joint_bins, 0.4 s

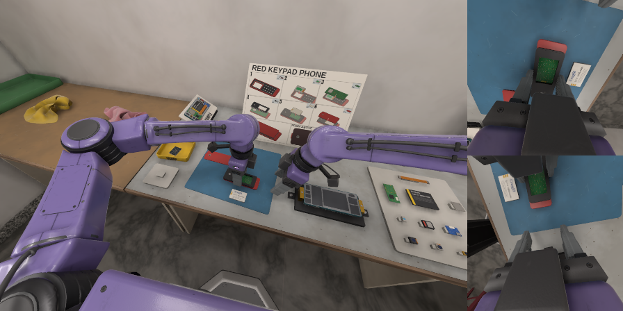R joints 140 33 43 117 -32 -53 -15, 439 -71 53, 5 34 -94, 99 -15 -1, 60. L joints 100 30 84 104 -49 -105 7, 458 55 25, 0 0 -100, -99 16 0, 48. Torso joints 591. Base. Head 11 48. Camera 127 15 505, 65 13 -75, 19 -98 0

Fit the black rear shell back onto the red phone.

128 128 128 128 128 128 128 164 128 128 128 128 128 128 128 171 128 128 128 128 128 128
